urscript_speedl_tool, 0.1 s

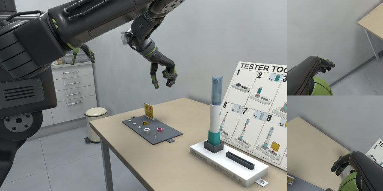R 67 190 801, 0 100 0, 91 0 42, 38, tips 15 20 124, 24 73 125, 7 73 125, -10 40 66, -22 40 59. L -350 127 1188, 0 100 0, -85 0 -53, 96, tips 15 12 123, 21 -106 124, 4 -106 125, -13 -107 122, -28 -104 102. Base. Camera 379, -1 28 96, 100 5 0

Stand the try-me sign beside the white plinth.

speedl(in_tool([0.198, -0.020, 0.111, 0.01, -0.02, -0.16]), a=5) # right
rq_move(155) # right
set_thumb([0.000, 0.000, 0.000]) # right
set_index([0.000, 0.000, 0.000]) # right
set_middle([0.000, 0.000, 0.000]) # right
set_ring([0.000, 0.000, 0.000]) # right
set_little([0.000, 0.000, 0.000]) # right
speedl(in_tool([0.000, 0.000, 0.000, 0.00, 0.00, 0.00]), a=5) # left
rq_move(0) # left
set_thumb([0.000, 0.000, 0.000]) # left
set_index([0.000, 0.000, 0.000]) # left
set_middle([0.000, 0.000, 0.000]) # left
set_ring([0.000, 0.000, 0.000]) # left
set_little([0.000, 0.000, 0.000]) # left
set_base([0.000, 0.000, 0.00])
